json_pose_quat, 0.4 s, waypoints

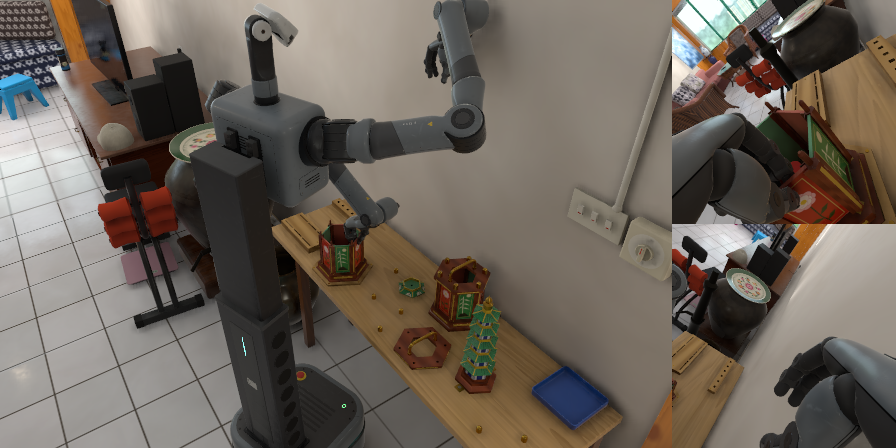R 520 -222 750, 1 -1 -100, 40 92 0, 38, tips 17 20 123, 26 74 125, 6 74 124, -13 40 67. L 359 -32 155, -2 8 -100, 9 -99 -8, 0, tips 17 -39 123, 24 -55 124, 6 -53 124, -14 -43 56. Base. Camera -812 -994 1345, 60 54 -59, 65 -76 -4
{"right": {"position": [0.520, -0.222, 0.750], "rotation": [0.004, 0.205, 0.979, -0.003], "gripper": 0.038, "thumb": [0.017, 0.020, 0.123], "index": [0.026, 0.074, 0.125], "middle": [0.006, 0.074, 0.124], "ring": [-0.013, 0.040, 0.067]}, "left": {"position": [0.359, -0.032, 0.155], "rotation": [0.042, -0.998, -0.047, 0.006], "gripper": 0.000, "thumb": [0.017, -0.039, 0.123], "index": [0.024, -0.055, 0.124], "middle": [0.006, -0.053, 0.124], "ring": [-0.014, -0.043, 0.056]}, "base": [0.000, 0.000, 0.000]}

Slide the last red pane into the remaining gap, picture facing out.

{"right": {"middle": [0.006, 0.073, 0.124], "ring": [-0.013, 0.040, 0.066]}, "left": {"position": [0.359, -0.032, 0.151], "rotation": [0.042, -0.998, -0.043, 0.006], "thumb": [0.019, -0.054, 0.118], "index": [0.023, -0.048, 0.122], "middle": [0.006, -0.045, 0.120]}}
